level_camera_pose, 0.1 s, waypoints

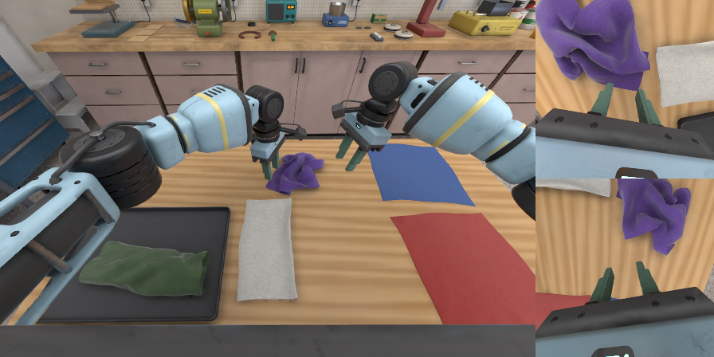R 210 385 403, -19 98 -6, -29 1 96, 40. L 13 447 426, 11 99 -5, -43 0 -90, 40. Base. Head 0 49. Camera 1357, 0 75 66, 100 0 0
R552596351481598494471501596040 L503612357511599495457500410040 B500500500 E500500

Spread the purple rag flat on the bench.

R553597351481598494472500596040 L503614357 B500499500
